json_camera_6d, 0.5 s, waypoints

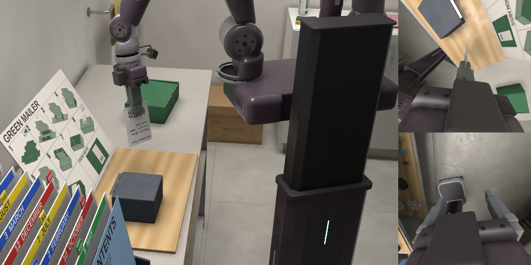R 439 -243 1939, -3 87 49, 96 -11 25, 94. L -171 -65 1477, 11 92 37, -62 -23 75, 0. Base. Camera 881, 2 -88 -48
{"right": {"position": [0.439, -0.243, 1.939], "rotation": [-0.270, -0.478, 0.836, 0.962, -0.110, 0.248], "gripper": 0.094}, "left": {"position": [-0.171, -0.065, 1.477], "rotation": [-0.780, 0.312, -0.542, -0.615, -0.227, 0.755], "gripper": 0.000}, "base": [0.000, 0.000, 0.000]}

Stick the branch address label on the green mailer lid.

{"right": {"position": [0.439, -0.242, 1.938], "rotation": [-0.270, -0.477, 0.836, 0.962, -0.109, 0.249], "gripper": 0.094}, "left": {"position": [-0.178, -0.131, 1.603], "rotation": [-0.999, 0.023, 0.023, 0.014, -0.330, 0.944], "gripper": 0.000}, "base": [0.000, 0.000, -0.001]}
